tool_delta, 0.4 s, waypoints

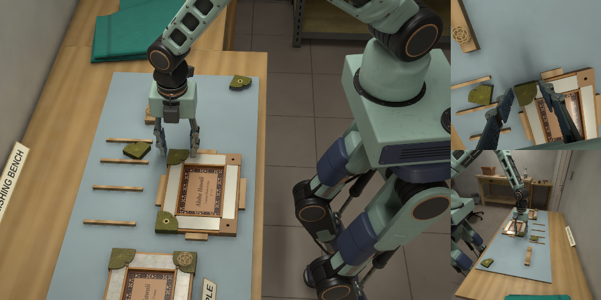R -119 989 911, 0 100 0, 100 0 -6, 57. Base. Camera 1037, -1 74 67, 100 1 0

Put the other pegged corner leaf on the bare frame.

R500489476500500505505 B500500500
